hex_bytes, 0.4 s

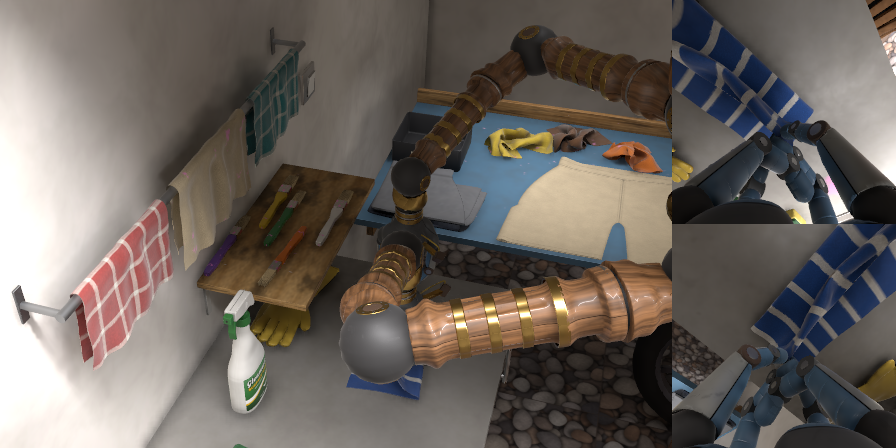R 143 1220 1443, 0 100 -1, -97 0 23, 0, tips 0 -6 176, -27 0 110, 0 13 179, 15 0 140. L 111 1226 1200, 1 100 0, 97 -1 -23, 0, tips 0 6 176, -27 0 110, 0 -13 180, 12 0 140. Base. Camera 2206, -1 59 81, 100 1 0

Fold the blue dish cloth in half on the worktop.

8028D58DA800800800FFF8008008008008008008008008008008008008037658B4800800800FFF800800800800800800800800800800800800800800800
